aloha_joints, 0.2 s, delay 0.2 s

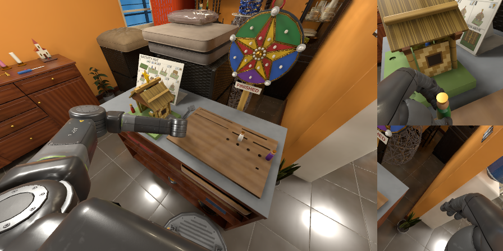R joints 7 117 23 107 -75 77 -143, 382 -398 461, 0 0 -100, 98 -17 0, 96, tips 15 -12 123, 21 106 124, 4 106 125, -13 107 122, -28 104 102. L joints 70 46 -94 109 21 -94 148, 520 260 85, 49 -8 -87, -35 -93 -12, 16, tips 16 -32 124, 24 -63 125, 6 -63 125, -10 -43 56, -22 -42 50. Torso joints 336. Base. Head 20 46. Camera 73 27 607, 64 24 -73, 34 -94 -1
[1.223, 0.800, -1.644, 1.906, 0.361, -1.642, 2.588, 0.17, 0.016, -0.032, 0.124, 0.024, -0.063, 0.125, 0.006, -0.063, 0.125, -0.010, -0.043, 0.056, -0.022, -0.042, 0.050, 0.127, 2.049, 0.410, 1.874, -1.315, 1.347, -2.504, 1.00, 0.015, -0.012, 0.123, 0.021, 0.106, 0.124, 0.004, 0.106, 0.125, -0.013, 0.107, 0.122, -0.028, 0.104, 0.102, 0.336, 0.000, 0.000, 0.000, 0.349, 0.804]

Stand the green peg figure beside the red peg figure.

[1.201, 0.996, -1.640, 1.947, 0.367, -1.648, 2.630, 0.02, 0.017, -0.047, 0.119, 0.023, -0.056, 0.123, 0.005, -0.055, 0.121, -0.010, -0.043, 0.056, -0.021, -0.042, 0.050, 0.127, 2.049, 0.409, 1.875, -1.316, 1.347, -2.503, 1.00, 0.015, -0.012, 0.123, 0.021, 0.106, 0.124, 0.004, 0.106, 0.125, -0.013, 0.107, 0.122, -0.028, 0.104, 0.102, 0.336, 0.000, 0.000, 0.000, 0.348, 0.803]
